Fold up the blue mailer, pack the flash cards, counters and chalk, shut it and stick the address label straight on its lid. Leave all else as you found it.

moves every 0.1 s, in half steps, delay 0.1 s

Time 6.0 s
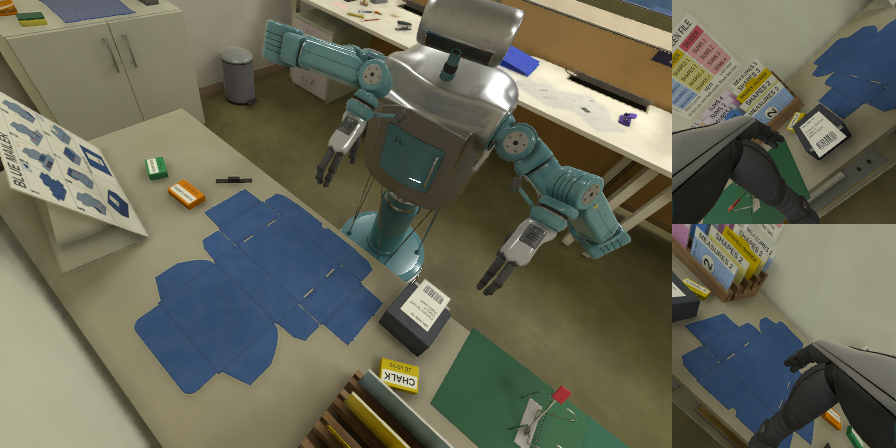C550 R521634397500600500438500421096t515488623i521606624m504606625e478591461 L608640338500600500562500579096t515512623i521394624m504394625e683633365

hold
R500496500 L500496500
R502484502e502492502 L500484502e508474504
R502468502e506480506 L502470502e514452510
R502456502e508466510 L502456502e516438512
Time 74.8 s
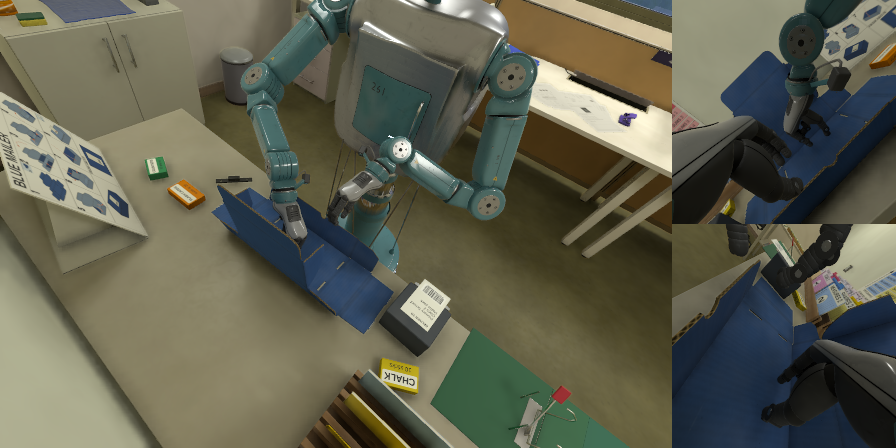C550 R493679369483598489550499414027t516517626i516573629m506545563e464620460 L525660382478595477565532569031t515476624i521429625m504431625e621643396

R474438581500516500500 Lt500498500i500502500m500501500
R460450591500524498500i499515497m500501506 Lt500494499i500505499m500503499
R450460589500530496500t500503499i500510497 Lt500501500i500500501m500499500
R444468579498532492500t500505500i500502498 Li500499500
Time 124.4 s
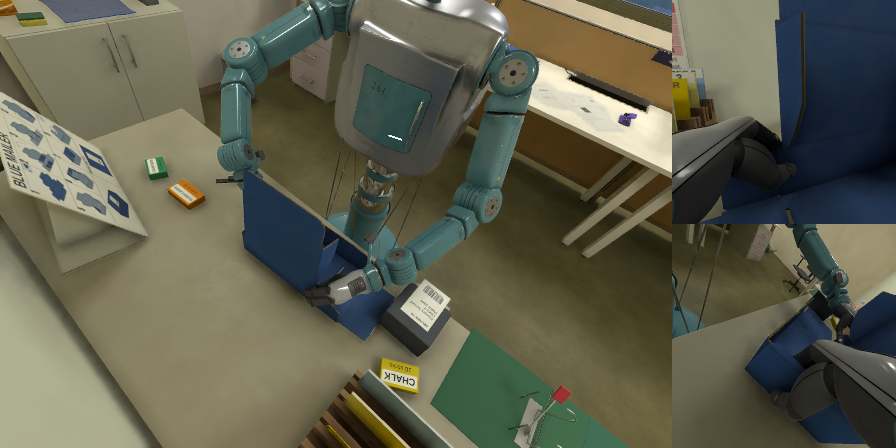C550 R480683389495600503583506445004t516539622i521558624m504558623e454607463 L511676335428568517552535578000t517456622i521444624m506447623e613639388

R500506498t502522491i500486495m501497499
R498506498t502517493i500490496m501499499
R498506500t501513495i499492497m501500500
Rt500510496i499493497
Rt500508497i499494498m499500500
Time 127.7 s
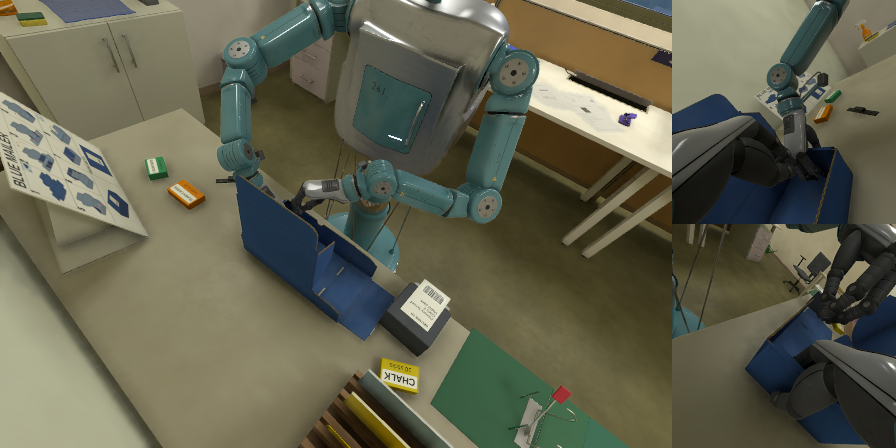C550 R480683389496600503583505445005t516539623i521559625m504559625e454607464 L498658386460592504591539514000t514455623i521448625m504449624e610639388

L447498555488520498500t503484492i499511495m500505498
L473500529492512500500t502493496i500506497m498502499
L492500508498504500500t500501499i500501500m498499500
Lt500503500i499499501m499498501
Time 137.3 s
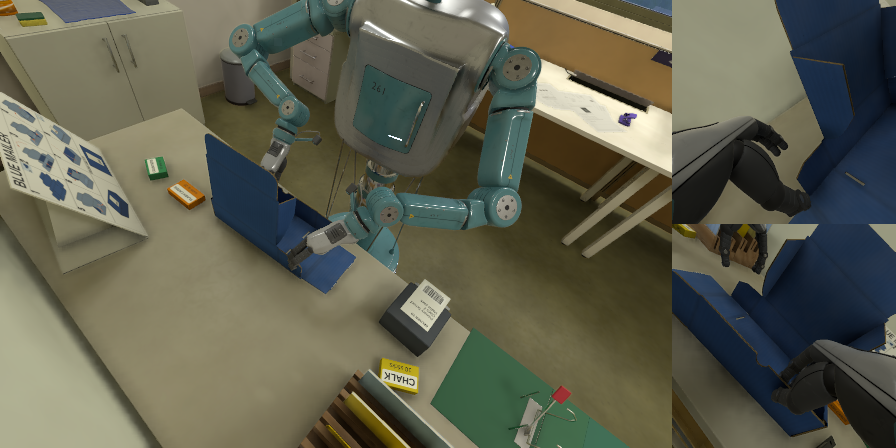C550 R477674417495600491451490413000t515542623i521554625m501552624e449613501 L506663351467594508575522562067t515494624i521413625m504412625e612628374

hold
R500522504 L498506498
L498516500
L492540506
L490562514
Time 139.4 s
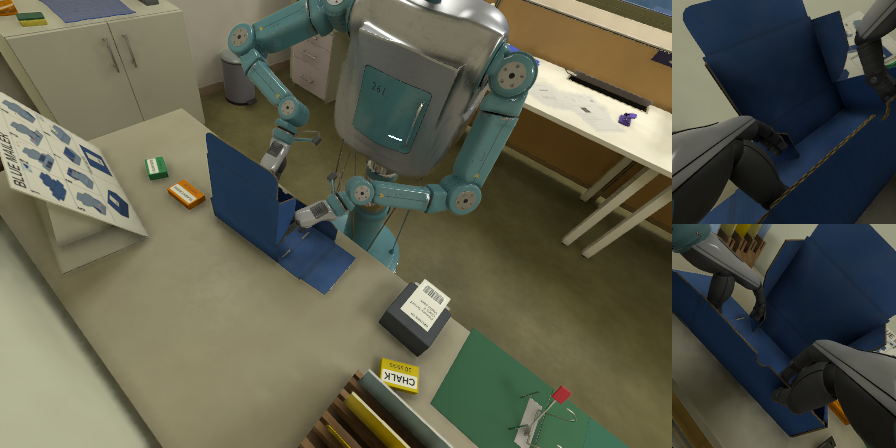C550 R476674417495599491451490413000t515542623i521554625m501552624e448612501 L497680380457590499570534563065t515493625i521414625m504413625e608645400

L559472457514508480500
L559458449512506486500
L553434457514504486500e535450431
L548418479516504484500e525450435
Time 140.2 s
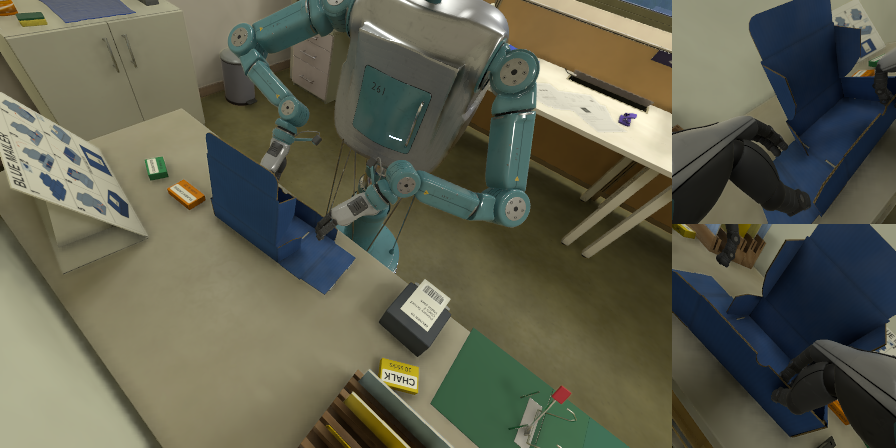C550 R476674417495600491451490413000t515542623i521554625m501552624e448612501 L523662377477595520577506563066t515494625i521413625m504413625e625632380

L550516583514494498500
L535536569512496498500
L511560542508498500500
L484572510e498514522
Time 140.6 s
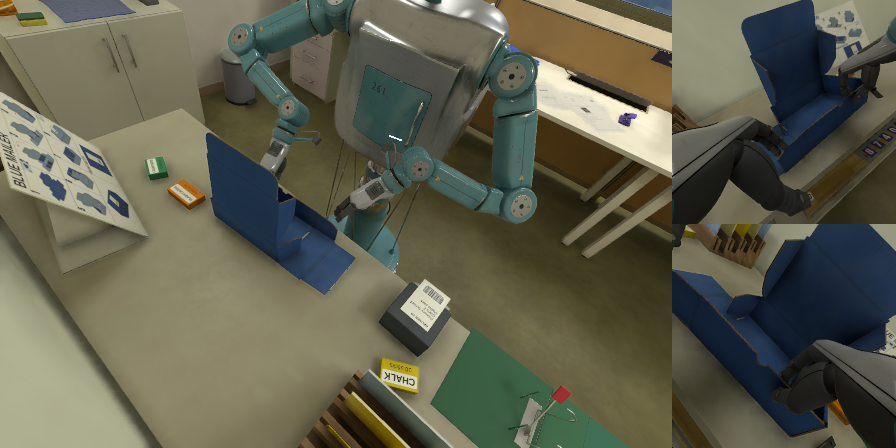C550 R476674417495599491451490413000t515542623i521554625m501552624e448612501 L534664395477593528575499566066t515494625i521413625m504413625e635636388

L461552467e472504493
L447520437e451496471
L427502441
L411498468
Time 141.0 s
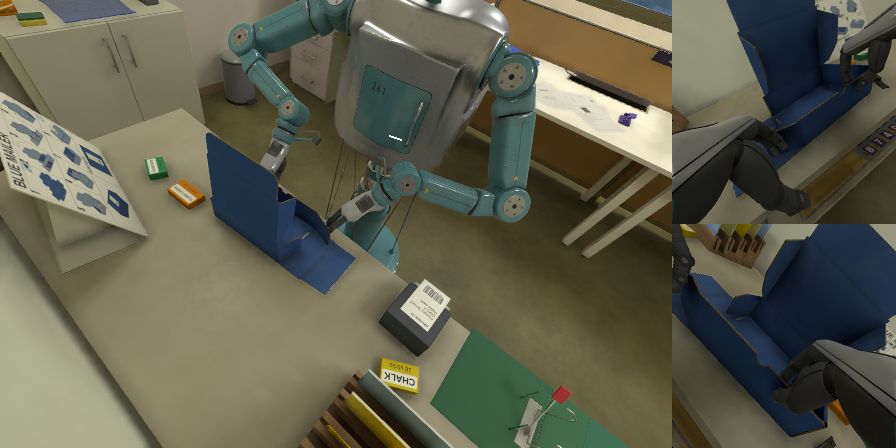C550 R476674417495599491451490413000t515542623i521554625m501552624e448612501 L528675390477593529575498566066t515494625i521413625m504413625e630637388

L406498508
L417500540
L441500557i501498500
L465500559
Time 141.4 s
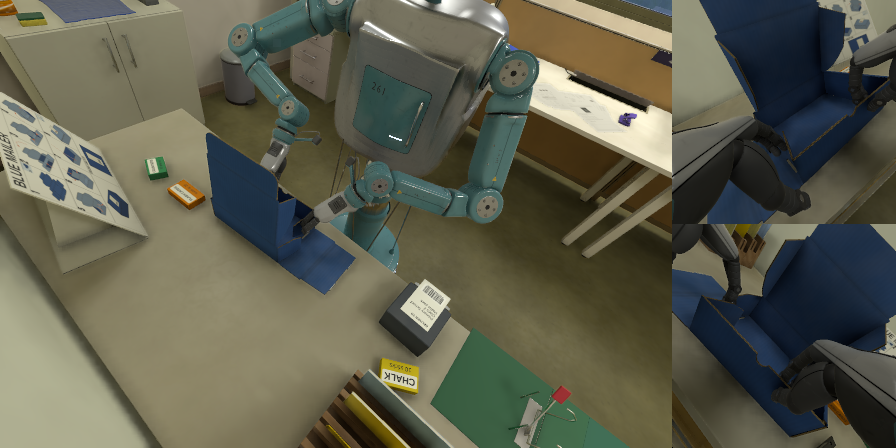C550 R476674417495600491451490413000t515542623i521554625m501552624e448612501 L510674390477593529575498566065t515494625i521414625m504413625e612640389

L483502538i501498500
L496500508
L513502468
L529500439i500500501e533482463
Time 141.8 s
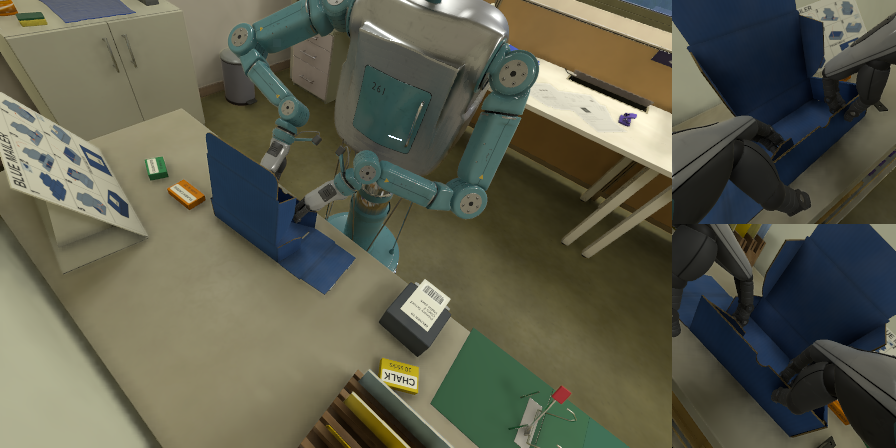C550 R476674417495599491451490413000t515542623i521554625m501552624e448612501 L505674398477593529575498566067t515494625i521411625m504413625e607642394

L555498435i500501501e557478461
L573492447i500502500e575478468
L575464466e573476473
L566436481t500498500i500500499m500503501e561472473
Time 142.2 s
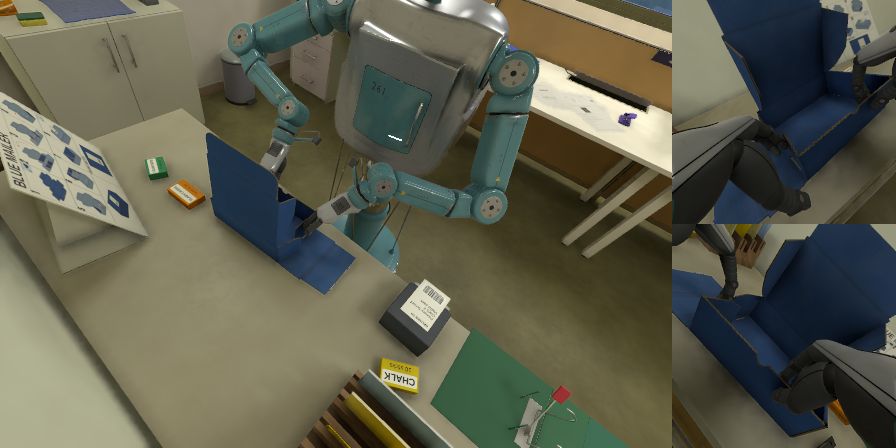C550 R476674417495599491451490413000t515542623i521554625m501552624e448612501 L516673386477593529575498566067t515494625i521412626m504413625e618638387

R502518506 L550444479506494510500t500496500i500504500m500505500e562476485
R502514506 L537470471512488522500i500506500
R502512504 L535486467517486528500t500496500m500505500
R502510504 L535490465517486528500t500496500i500505500m500505500
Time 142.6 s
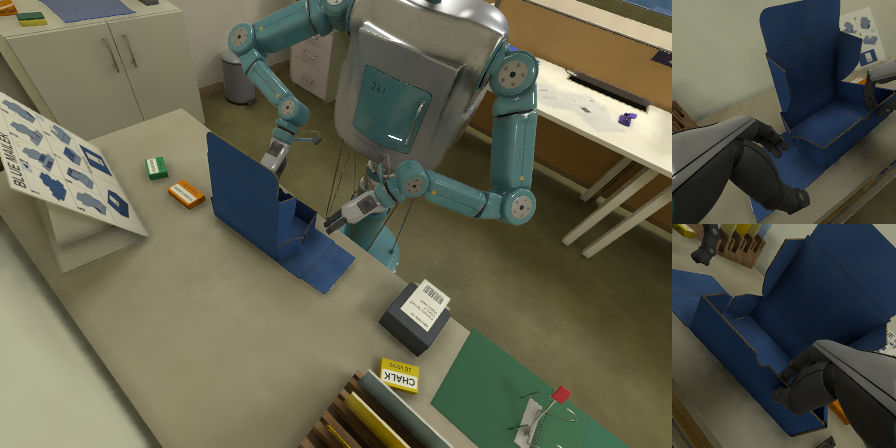C550 R477674417495600492451490413000t515542623i521554625m501552624e448612501 L527663381468590531572501569060t515491625i521416625m504417625e632633384

L541500465519488528500t500496500i500504500
L547514463519490528500t500496500
L559536463521492528500t500497500i500503500
L563552465521494526500t501488498i499508499m500505499
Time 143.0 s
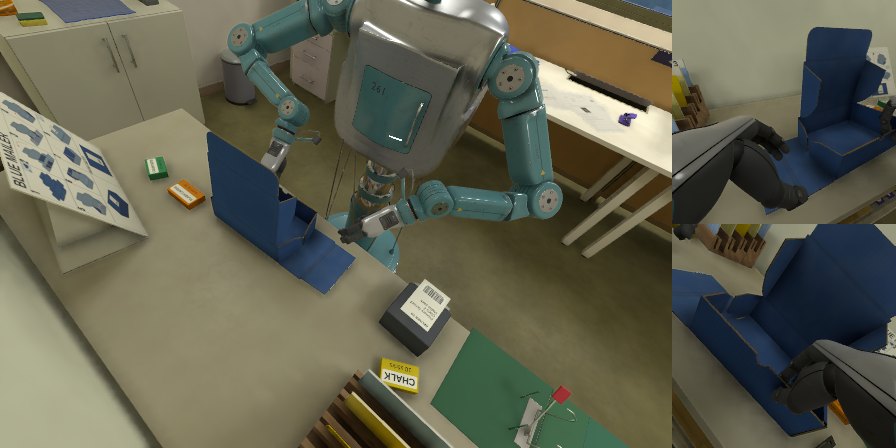C550 R477674417495600492451491413000t515542623i521554625m501552624e448612501 L535662374448576539565506576051t515487625i521421625m504421625e648628386

L549544473514496520500t500498500i500502500m500501500
L530526481508496512500t500501500i500498500m500499500
L516516492506500508500
L516518494506500506500
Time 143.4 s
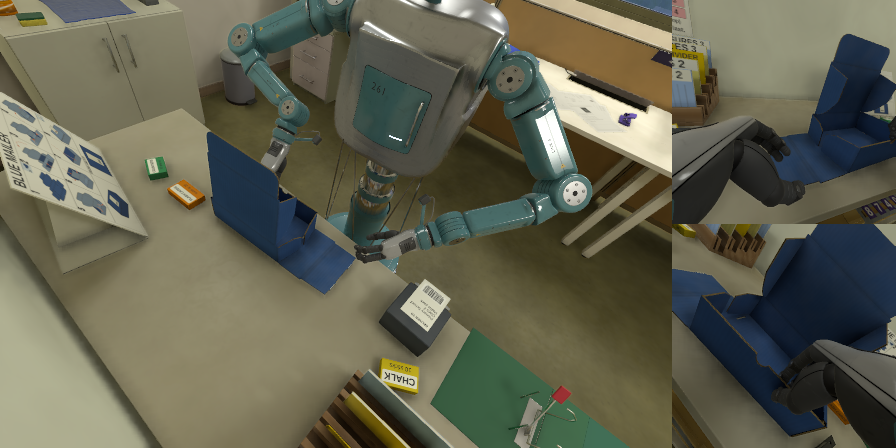C550 R477674417495600492451491413000t515542623i521554625m501552624e448612501 L545670369437564544561506579043t515482624i521424625m504423625e656619384

L514518492504500504500
L516518490504498504500
L516512490e483460460
Le492476478
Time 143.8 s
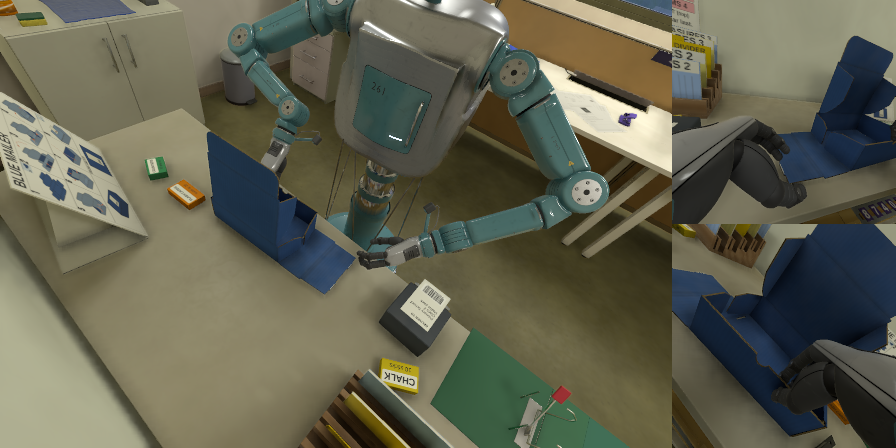C550 R477674417495600492451491413000t515542623i521554625m501552624e448612501 L548673367434559546561506579048t515484624i521422625m504421625e654610375

hold
hold
L500502502
hold
R500510504504500498500 L498502500t500503500i500498500m500498500
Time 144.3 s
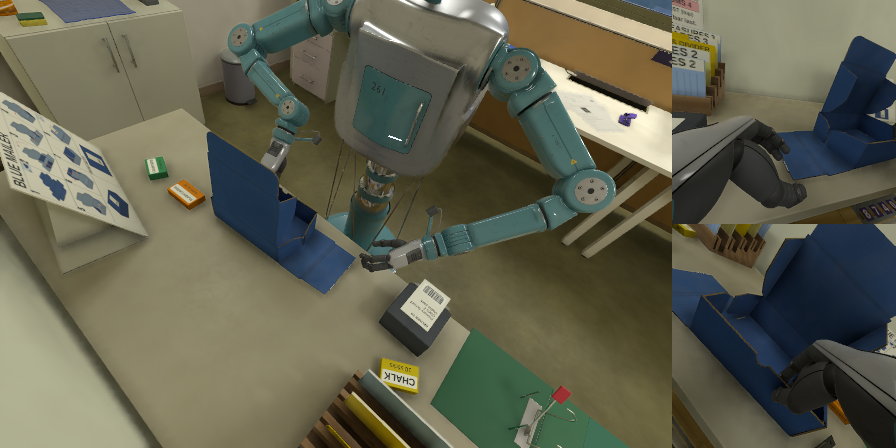C550 R477674417495600492451491413000t515542623i521554625m501552624e448612501 L549674367434559546561506579048t515484624i521422625m504421625e653607372

R500504502506500496500 L496508496500502500500
R496494498510500492500 L494518494i500498500
R490480490518500488500 L496524496
R486466482524500486500 L498526500
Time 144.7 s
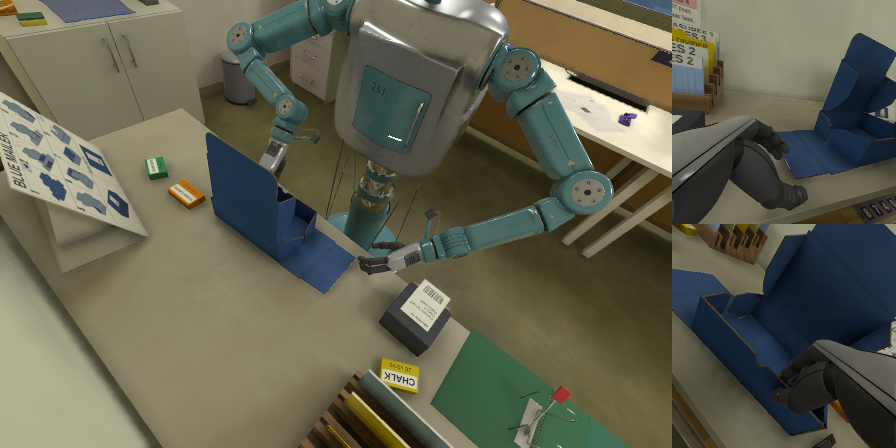C550 R476673417499600497451497413000t515542623i521554625m501552624e448611500 L548677366434559547561506579052t515487624i521420625m504420625e651607371

R486458478526500483500 L500528500
R488460478524500484500 L500524500
R488468482520500486500 L500518500
R492478486516500488500 L500512500
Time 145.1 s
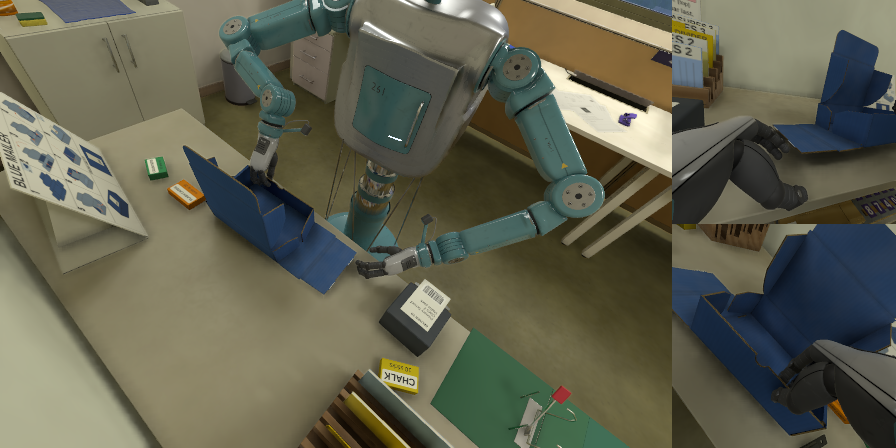C550 R474665414511598514452518414000t515542623i521554625m501552624e445605493 L548682366434559547561506579053t515487624i521420625m504420625e648609370

L496508502
R498496498 L488504506
L470500517
L454498523
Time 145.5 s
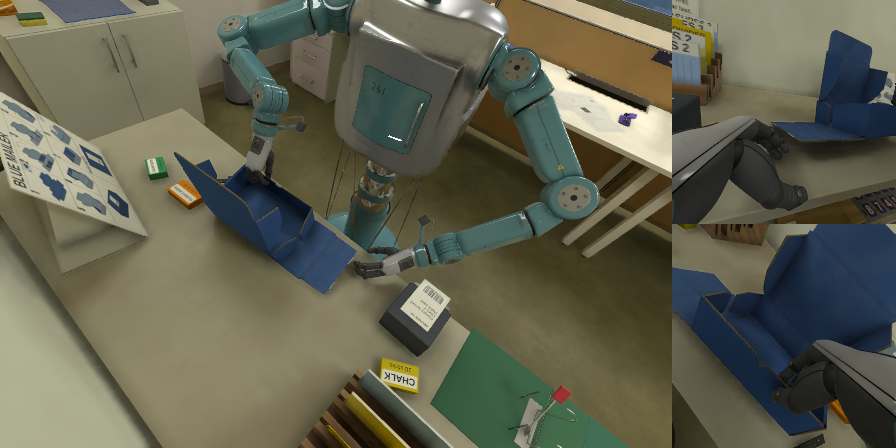C550 R473662413515597519453524415000t515542623i521554625m501552624e444603490 L546683367434559547561506579053t515487624i521420625m504420625e647611370

L449498527
R500502500 L452496523498502502500
R502504502 L468488513490506502500
R504508504498500504500 L480480498484512502500e488494488
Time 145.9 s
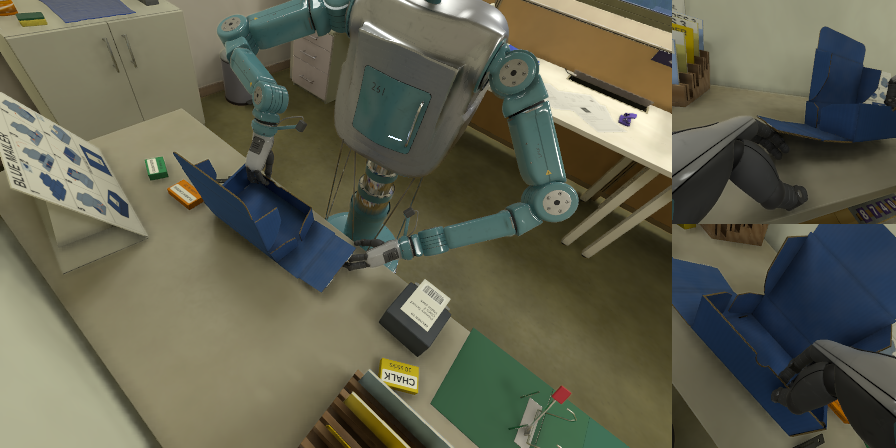C550 R473662413515597519452524415000t515542623i521554625m501552624e444603490 L536682372434559547562507578053t515487624i521420625m504420625e645621377

R506514508492500506500 L488478494480514502500e483466460
R508520512486500510500 L490476490478514504500e483458456
R510526518482500512500 L490474496476518504500e483462464
R514530518480498512500 L488468498474522505500
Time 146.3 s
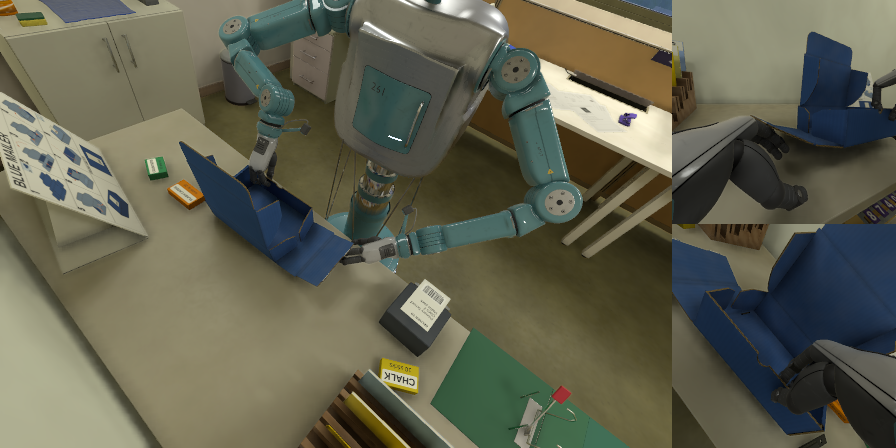C550 R474666414509599512451515414000t516542623i521554625m501552625e445605492 L534678371437564544569520569053t515487624i521420625m504420625e643617372

R512532516482498512500 L486468498472524503500
R510532514482500512500 L484468498470526503500
R508528512484500512500 L482468500470526503500i500499501
R508526512488500510500 L480468504472526501500
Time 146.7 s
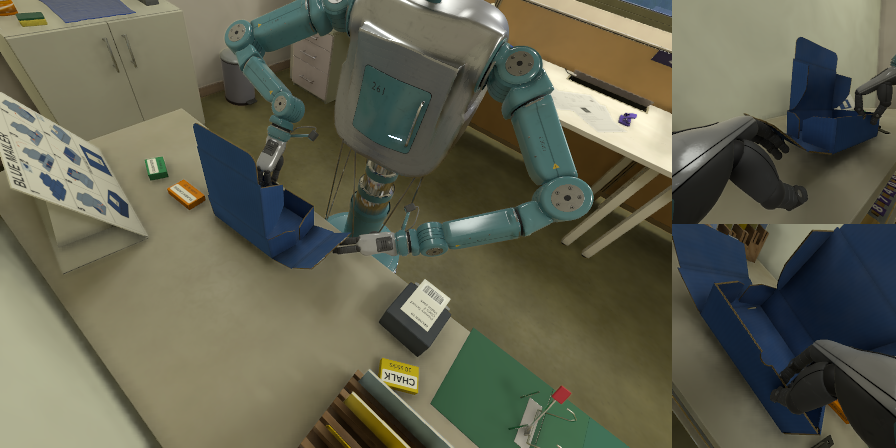C550 R476671417500600497451498413000t517542624i521554625m502551624e447609499 L531671370443572540579534550053t515487624i521420625m504420625e639609365

R504526508494500506500 L478470506472528499500
R502520504496500504500 L476472506472528499500
R502518504 L472474507474528501500
L470474509474530501500i500499499
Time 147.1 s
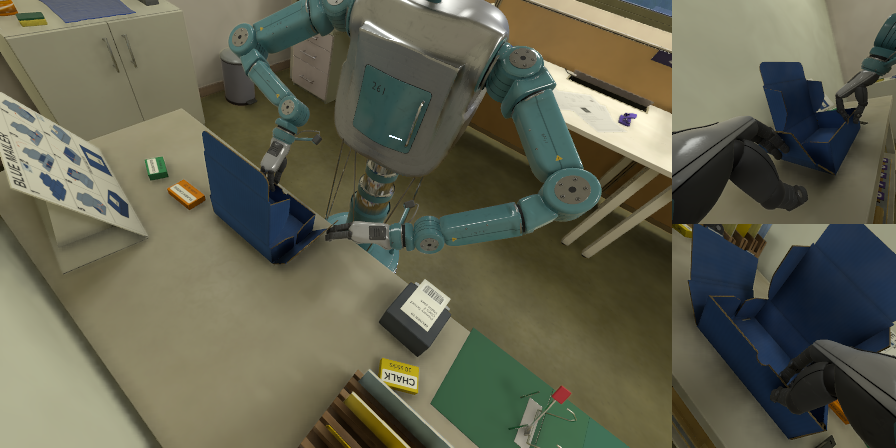C550 R477674418495600492451490413000t517542624i521554625m502551624e449612501 L527665371451580535587542526053t515487624i521419626m504420625e632600359

L466474511474530499500
L464476513476530498500
L462480513478530500500
L462484513480530502500i501498500
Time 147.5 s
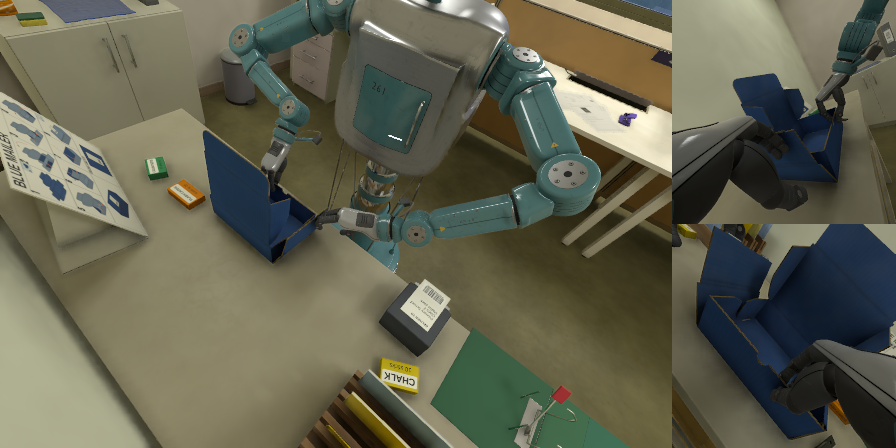C550 R477674418495600491451490413000t516542624i521554625m502551624e449612501 L521660374458586530590545498053t515487624i521420625m504420625e621590354

L464488513484526502500
L470490513486522502500
L482496508492514502500
hold
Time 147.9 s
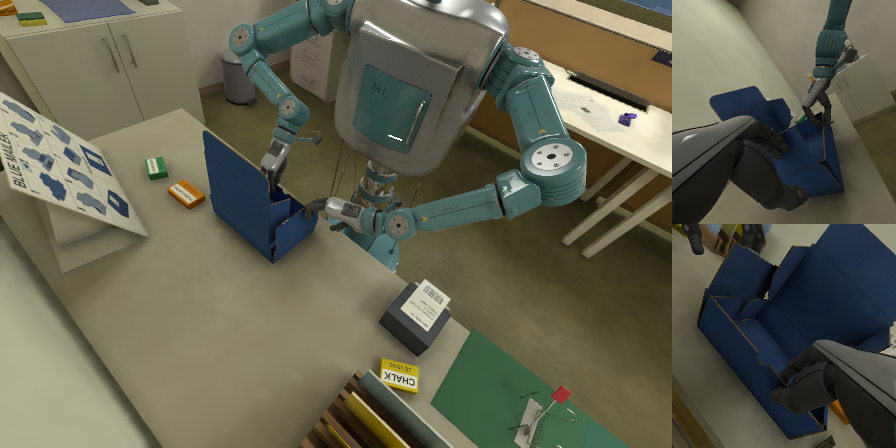C550 R477674418495600491451490413000t517542624i521554625m502551624e449612501 L514658376461588527586545477053t515487624i521419625m504420625e608583353

L498500498
hold
L496500500500502500500
R498516502e498498494 L490502504498508500500
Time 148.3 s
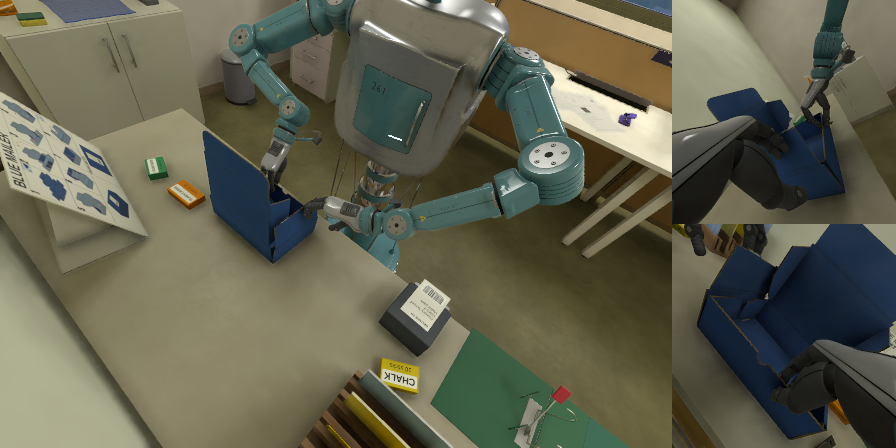C550 R477674418495600491451490413000t516542624i521554625m502551624e449612501 L514658376461588527586545476053t515487624i521419625m504420625e607582353

R498516500 L484502506496512502500
L480502506496516504500i500500501
R498516500 L480502508496518504500
L476504512494520502500
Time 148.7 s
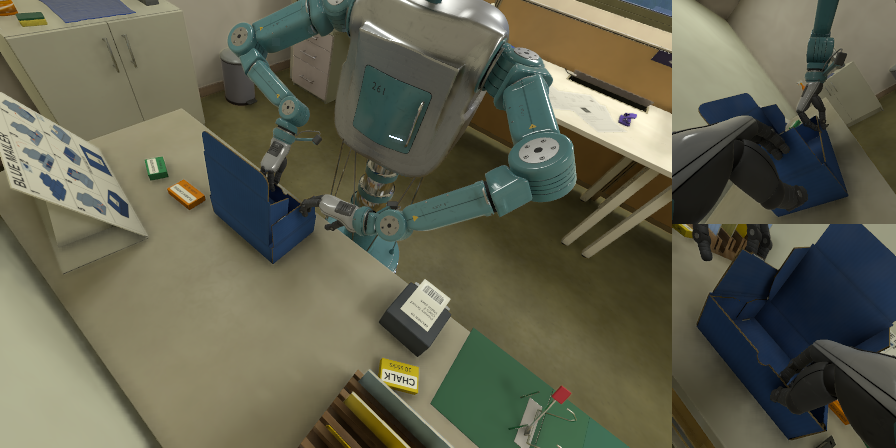C550 R477674417495600492451490413000t516542624i521554625m502551624e448612501 L511658377462588529582546467051t515487624i521421625m504421625e602581353

L472508517494522502500i500496500m500497501e458506509
L466514521492522504500i500495500
L464520523490522504500m500497500
L466522519486518498500i501493500m500499500e452510517
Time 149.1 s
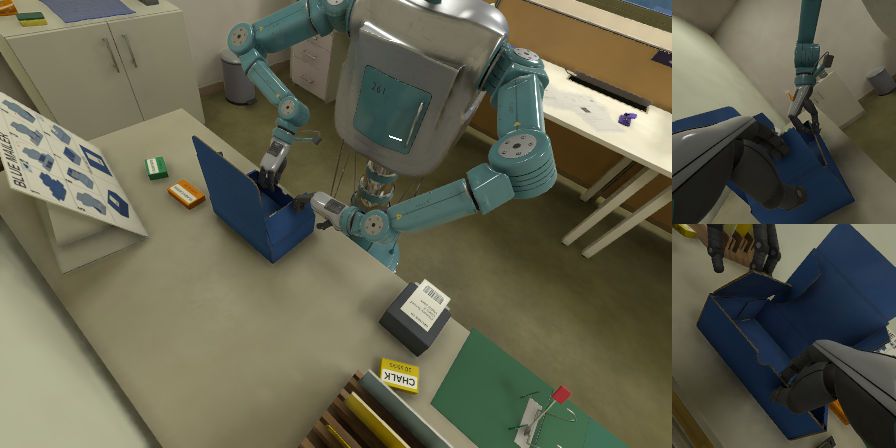C550 R477674417495600492451490413000t516542624i521554625m502551624e448612501 L506659380463588530575547453051t515487624i521423625m504419626e594582355

L468520513484514490500i501492500e452498517
L472516509482510486500e450486517
L476516504482506482500i500494500e452480517
L480514500484504480500e458478519
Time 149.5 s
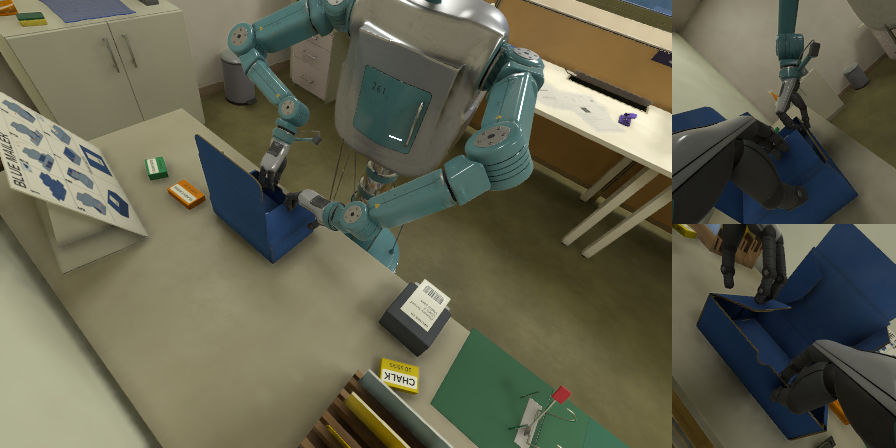C550 R477674417495600492451490413000t516542624i521554625m502551624e448612501 L500663382472593523572536441055t515487624i522417625m504419625e584582358

L484512498484500480500i500501500e458476519
L486510498484500480500i500504500e460474521
L488510498486500482500e464478521
L492506496490500488500i500503500e476490512
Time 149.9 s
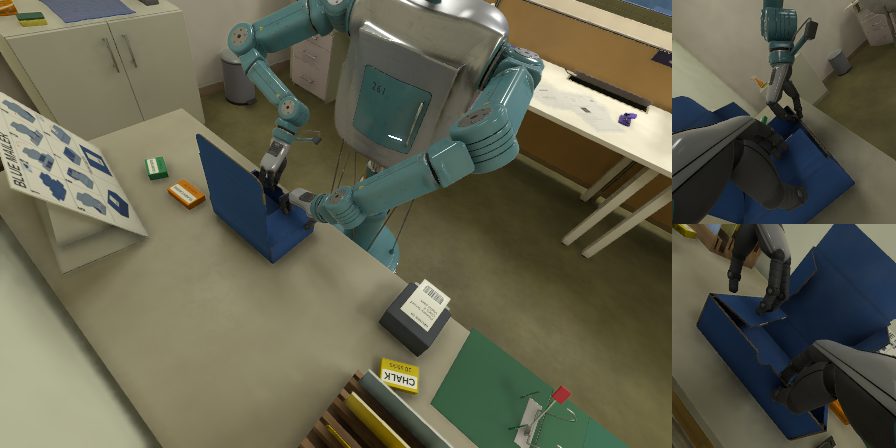C550 R477674417495600492451490413000t516542624i521554625m502551624e448612501 L498665382486598512576519437054t515487624i521417625m504419625e575577362

Le492496504
L498502498
Lm500501500
hold
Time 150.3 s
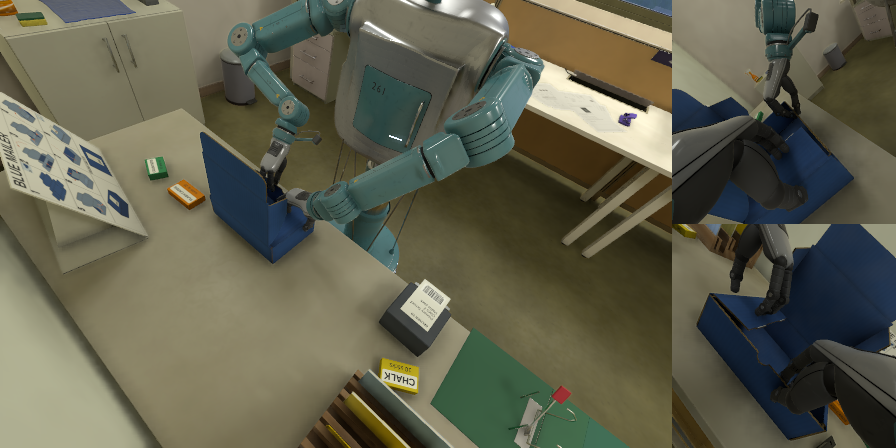C550 R477674417495600492451490413000t516542624i521554625m502551624e448612501 L498666381489599509576514437054t515487624i521419625m504419625e573575364

hold
hold
L498510500498500494500
L496516502494500492500
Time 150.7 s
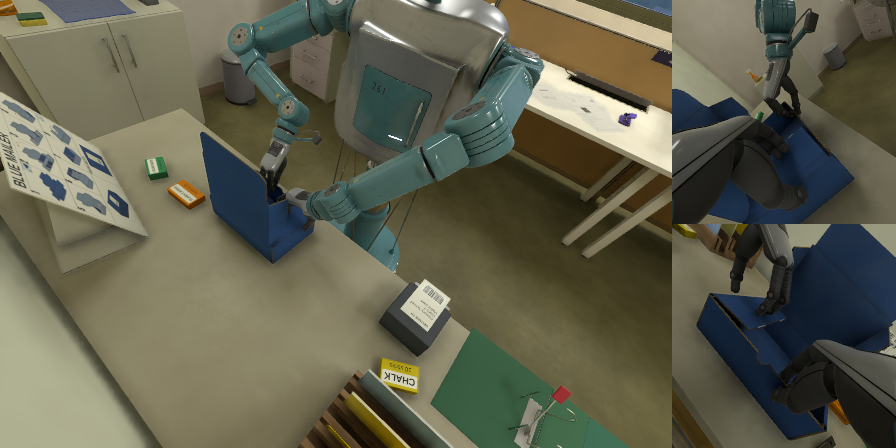C550 R477674417495600492451490413000t516542624i521554625m502551624e448612501 L497666381489599509576514437054t515487624i521419625m504419625e573575364

L496522500
L498526498e500526500
L498526498500500498500
L498524498496500496500
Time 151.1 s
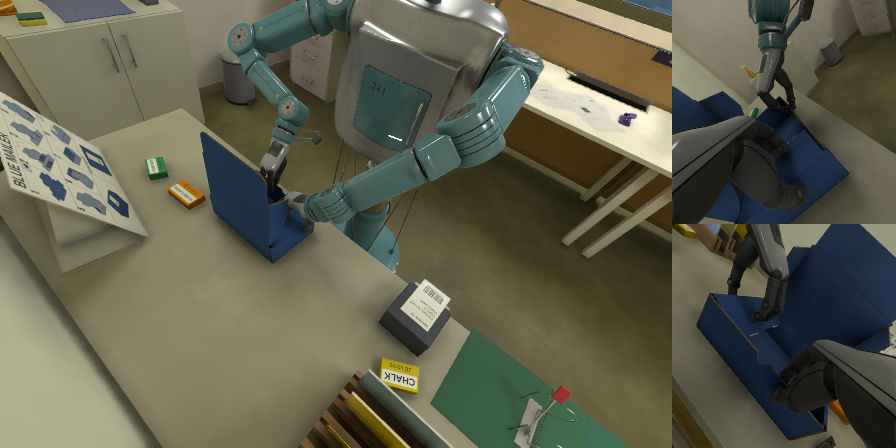C550 R477674417495600492451490413000t516542624i521554625m502551624e448612501 L497670382492600506576510436053t515487624i521419625m504420625e570577365

L498524496494500492500m500499501
L500522494494500492500e488510510
L502518492494500492500e492510506
L502516492494500492500t500497500i500503500
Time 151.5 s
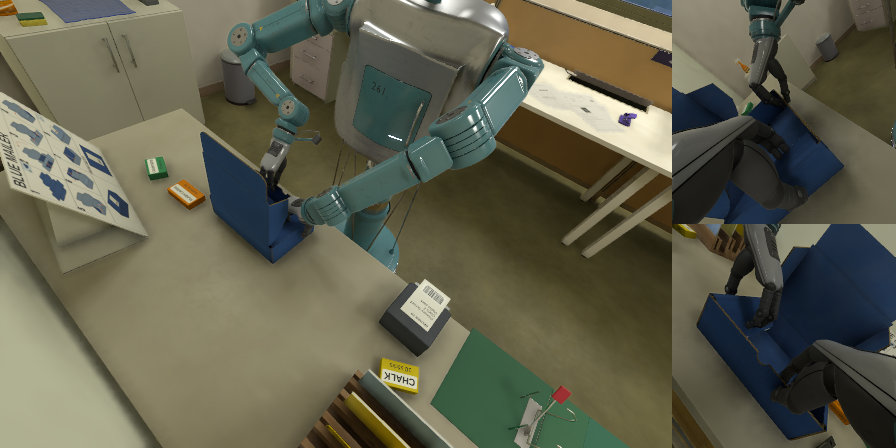C550 R477674417495600492451490413000t516542624i521554625m502551624e448612501 L497674381497600502577504436054t515487624i521419625m504419626e568580367

L498516498t500495500i500505500m500501500
L494514502i499500500
L496516502t500496500i500499500e500518502
L500518498500502498500t500496500e504524500
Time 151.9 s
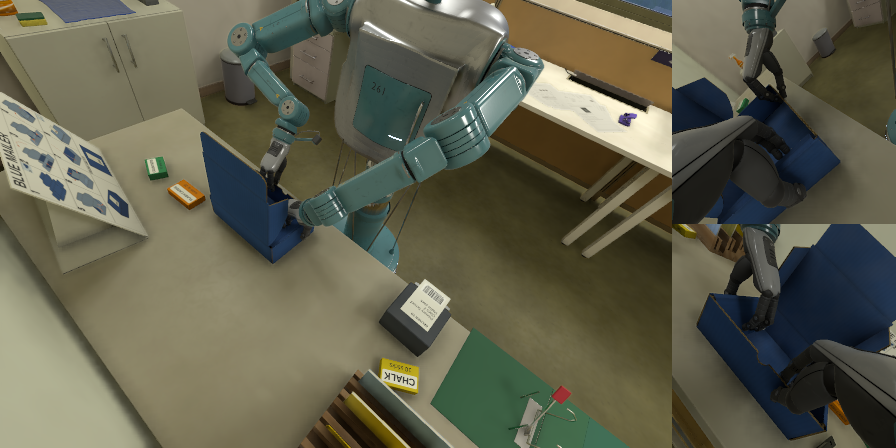C550 R477674417495600492451490413000t516542624i521554625m502551624e448612501 L497677381499600500577501436048t515483624i521421625m504419626e567582368

L502520494t500496500i500499500
L504520494500504500500t500494500
L504516496t500497500
L506514494500502500500t500495500e508516498
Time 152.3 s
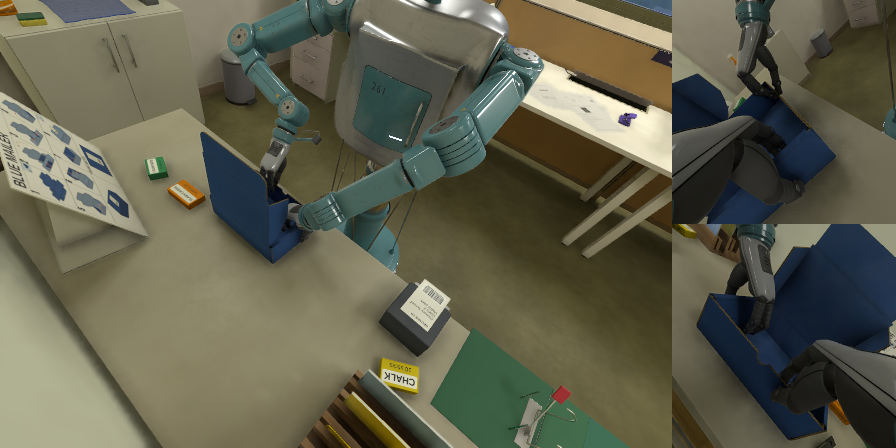C550 R477674417495600492451490413000t516542624i521554625m502551624e448612501 L498680380500600500575501434044t515478624i521419625m504419626e567586368

L506512492500502500500t500498500m500501500e510516498
L506512492500504498500t500498499i500503500m500502499e508516500
L506508494t500497499i500505500m500503499e508512498
L506508494500502500500e508510496
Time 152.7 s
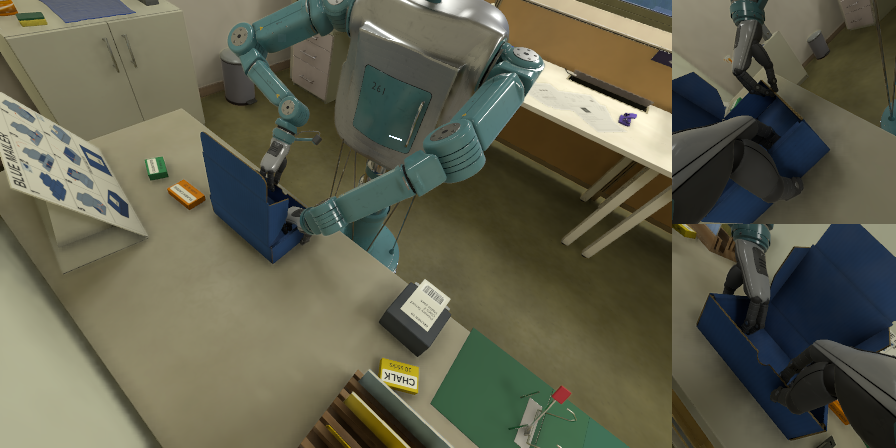C550 R477674417495600492451490413000t516542624i521554625m502551624e448611501 L499682379500600500574500433040t516475624i521420625m504420625e569589368

L504504496500502500500t500497500i500504500m500503500e508508496
L502502496500504500500t500497500i500504500
Lt500496499i500504499m500503500
Lt500495499i500506499m500503500
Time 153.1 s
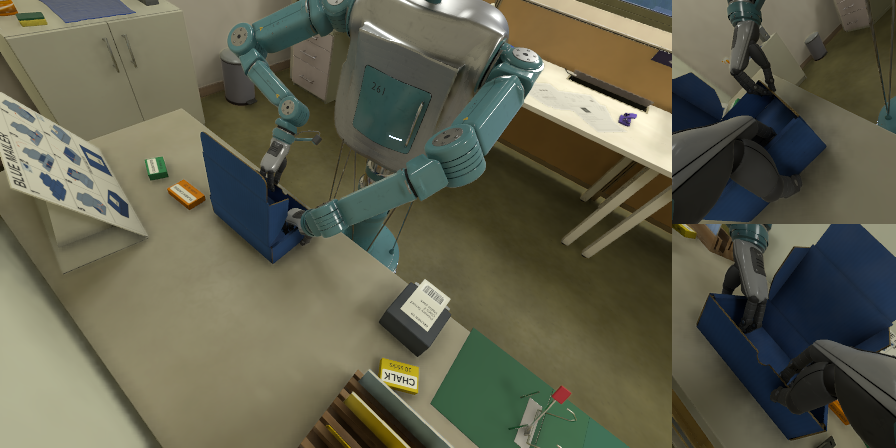C550 R477674417495600492451490413000t516542624i521554625m502551624e448612501 L500683378500600500573500431034t516472624i521423625m504423625e570591367

L500500498t500495499i500506499m500504500
Lm500503500
Lt500496499i500506499
Lm500502499
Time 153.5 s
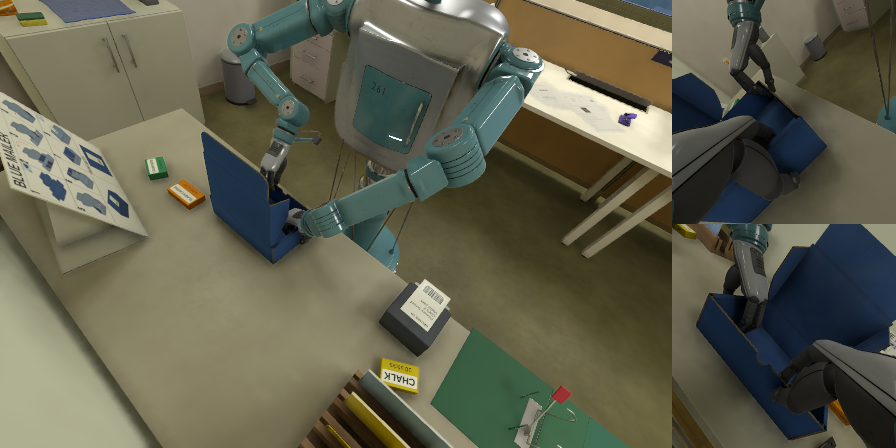C550 R477674417495600491452490413000t517542624i521554625m502551624e448612501 L500683378500600500573500431028t516468623i521425625m504425625e570591367

Lt500495499i500507499m500504499
hold
hold
L500500498504500504500t501491497i500509499m500504499
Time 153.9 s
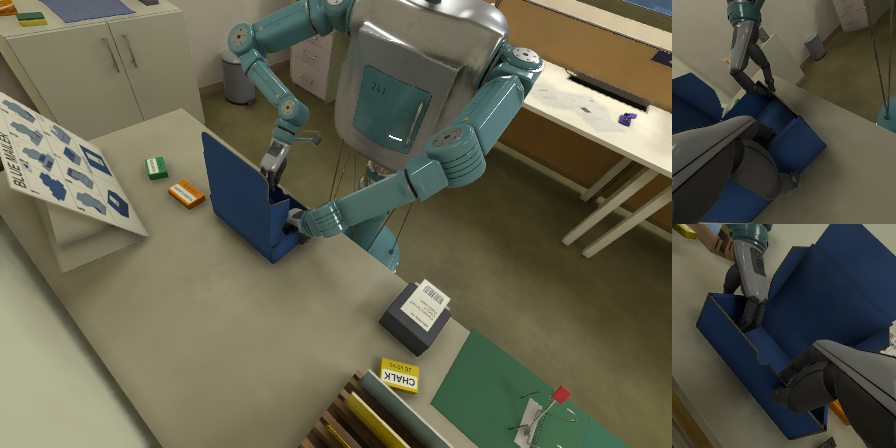C550 R477674417495600491452490413000t517542624i521554625m502551624e448612501 L500683378500600500573500431026t516467623i521426625m504427625e570591367

L502500498506500508500t501488496i500510498m500505499
L502500498508500512500t501487496i500511498m500505499e528524489
L502500498510500512500t501486496i500512498m500506499
L500500498508500508500t501486495i499513497
